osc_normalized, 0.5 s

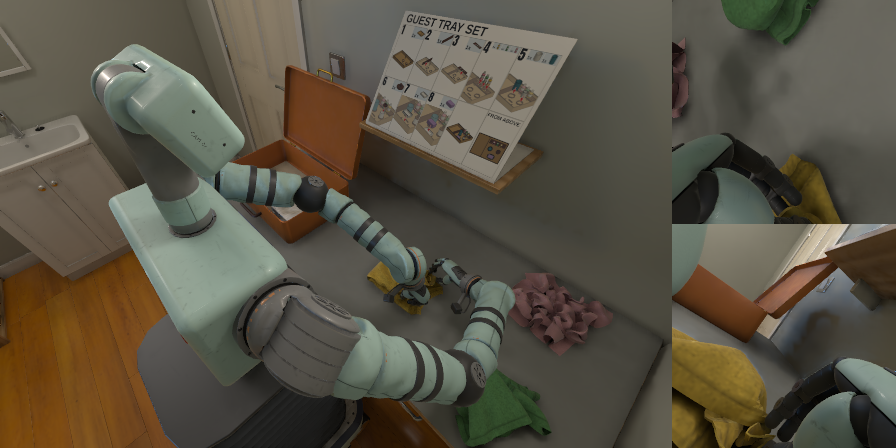R 509 -166 43, -1 53 -85, 40 78 48, 11, tips 13 27 105, 18 50 105, 3 50 105. L 385 -162 44, 0 47 -88, -47 77 42, 10, tips 12 -28 104, 17 -50 105, 3 -51 105. Base. Camera -28 -403 836, 43 55 -72, 74 -67 -7

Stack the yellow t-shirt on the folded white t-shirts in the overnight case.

[-0.002, -0.028, 0.001, 0.000, 0.000, 0.000, 0.43, 0.000, -0.030, 0.001, 0.000, 0.040, 0.000, 0.000, 0.040, 0.000, -0.004, -0.031, -0.002, 0.000, 0.000, 0.000, 0.41, 0.000, 0.039, 0.000, 0.002, -0.041, -0.001, 0.003, -0.039, 0.000, 0.000, 0.000, 0.000]
